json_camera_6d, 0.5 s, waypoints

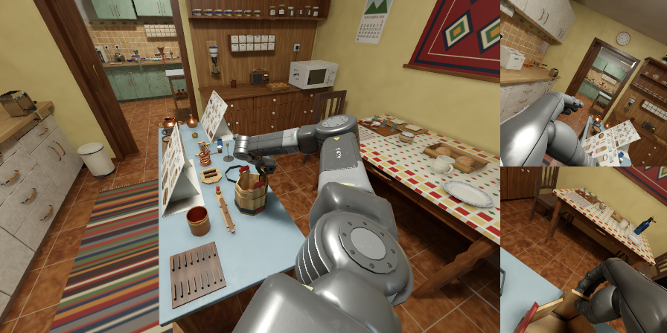R 61 28 831, -1 70 71, 88 -33 34, 3, tips 15 37 124, 23 55 126, 6 55 125, -10 43 56, -22 42 51. L -420 11 252, 37 -31 88, 86 47 -19, 96, tips 15 12 123, 21 -106 124, 4 -106 125, -13 -107 122, -28 -104 102. Base. Head -55 37. Camera 689, 0 -80 -60
{"right": {"position": [0.061, 0.028, 0.831], "rotation": [-0.474, -0.632, 0.613, 0.881, -0.333, 0.337], "gripper": 0.003, "thumb": [0.015, 0.037, 0.124], "index": [0.023, 0.055, 0.126], "middle": [0.006, 0.055, 0.125], "ring": [-0.010, 0.043, 0.056], "little": [-0.022, 0.042, 0.051]}, "left": {"position": [-0.420, 0.011, 0.252], "rotation": [0.353, -0.827, -0.438, 0.861, 0.470, -0.193], "gripper": 0.096, "thumb": [0.015, 0.012, 0.123], "index": [0.021, -0.106, 0.124], "middle": [0.004, -0.106, 0.125], "ring": [-0.013, -0.107, 0.122], "little": [-0.028, -0.104, 0.102]}, "base": [0.000, 0.000, 0.000], "head": [-0.952, 0.645]}

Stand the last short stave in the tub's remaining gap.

{"right": {"position": [0.059, 0.044, 0.842], "rotation": [-0.469, -0.634, 0.615, 0.883, -0.331, 0.332], "gripper": 0.001, "thumb": [0.016, 0.049, 0.120], "index": [0.022, 0.048, 0.123], "middle": [0.005, 0.051, 0.122], "ring": [-0.010, 0.044, 0.055], "little": [-0.021, 0.042, 0.051]}, "left": {"position": [-0.420, 0.011, 0.253], "rotation": [0.354, -0.827, -0.437, 0.861, 0.471, -0.193], "gripper": 0.096, "thumb": [0.015, 0.012, 0.123], "index": [0.021, -0.106, 0.124], "middle": [0.004, -0.106, 0.125], "ring": [-0.013, -0.107, 0.122], "little": [-0.028, -0.104, 0.102]}, "base": [0.000, 0.000, 0.000], "head": [-0.953, 0.647]}
